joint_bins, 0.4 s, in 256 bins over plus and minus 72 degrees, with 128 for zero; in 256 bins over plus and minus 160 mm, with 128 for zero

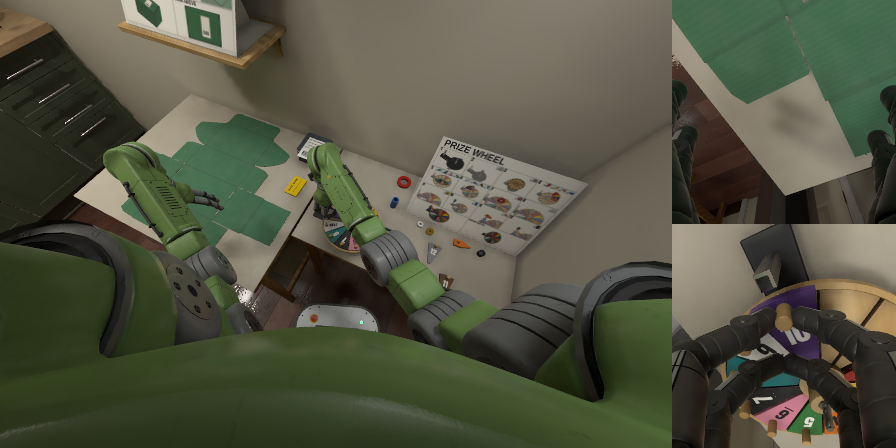R joints -32 10 47 39 136 125 -150, 486 60 73, -7 -3 -100, 75 -67 -3, 7, tips 18 -11 146, 18 12 146, -18 6 144, -18 -6 144. L joints 42 -12 69 52 125 141 -147, 399 485 146, 0 0 -100, 64 -77 0, 126, tips 18 74 147, 18 -74 147, -18 -74 147, -18 74 147. Torso joints 729. Base. Camera 94 7 794, 43 3 -90, 8 -100 0

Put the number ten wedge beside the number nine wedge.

128 128 127 128 129 127 129 0 128 128 128 128 128 128 128 128 128 128 128 128 128 128 128 128 128 128 128 255 128 128 128 128 128 128 128 128 128 128 128 128 128 128 128 128
